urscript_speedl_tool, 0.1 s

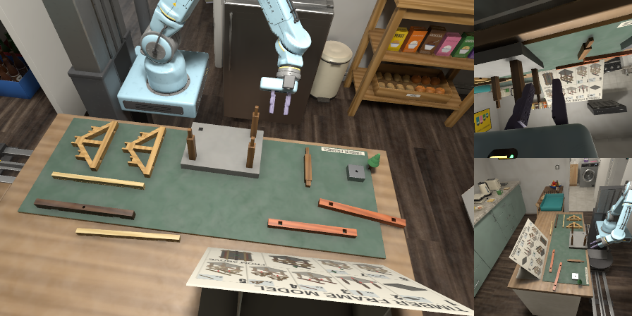R 163 625 639, -9 66 -75, 99 0 -12, 30. Camera 727, 3 80 60, 100 -4 0

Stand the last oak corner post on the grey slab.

speedl(in_tool([-0.048, 0.180, 0.116, -0.02, 0.43, -0.02]), a=5)
rq_move(149)
